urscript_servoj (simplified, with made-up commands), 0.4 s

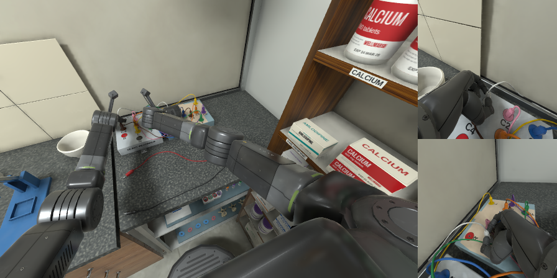R joints 66 -6 -67 34 0 -73 144, 724 -80 63, 69 12 -72, 18 -98 1, 2, tips 18 34 106, 19 58 108, 6 45 64, -10 43 57, -22 42 51. L joints 56 -2 -16 40 -13 -46 86, 767 148 64, 52 -40 -75, -63 -78 -2, 2, tips 18 -34 106, 18 -57 108, 6 -45 63, -10 -43 57, -22 -42 51. Torso joints 381. Base. Camera 68 -29 572, 62 -25 -74, -37 -93 0
right: servoj([1.1527, -0.1080, -1.1615, 0.5915, -0.0057, -1.2810, 2.5149])
right: rq_move(249)
right: set_thumb([0.018, 0.034, 0.106])
right: set_index([0.019, 0.058, 0.108])
right: set_middle([0.006, 0.045, 0.064])
right: set_ring([-0.010, 0.043, 0.057])
right: set_little([-0.022, 0.042, 0.051])
left: servoj([0.9728, -0.0277, -0.2847, 0.7067, -0.2239, -0.8057, 1.5045])
left: rq_move(249)
left: set_thumb([0.018, -0.034, 0.106])
left: set_index([0.018, -0.057, 0.108])
left: set_middle([0.006, -0.045, 0.063])
left: set_ring([-0.010, -0.043, 0.057])
left: set_little([-0.022, -0.042, 0.051])
set_torso([0.381])
set_base([0.000, 0.000, 0.0000])

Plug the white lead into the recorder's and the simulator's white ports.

right: servoj([1.1586, -0.1107, -1.1786, 0.5798, 0.0116, -1.2751, 2.5202])
right: rq_move(255)
right: set_thumb([0.018, 0.039, 0.104])
right: set_index([0.020, 0.051, 0.105])
right: set_middle([0.006, 0.045, 0.063])
right: set_ring([-0.010, 0.042, 0.056])
left: servoj([0.9745, -0.0288, -0.2851, 0.6999, -0.2250, -0.8031, 1.5063])
left: rq_move(255)
left: set_thumb([0.018, -0.040, 0.103])
left: set_index([0.019, -0.050, 0.105])
left: set_middle([0.007, -0.045, 0.063])
left: set_ring([-0.010, -0.043, 0.056])
set_torso([0.380])
set_base([0.000, 0.000, -0.0002])
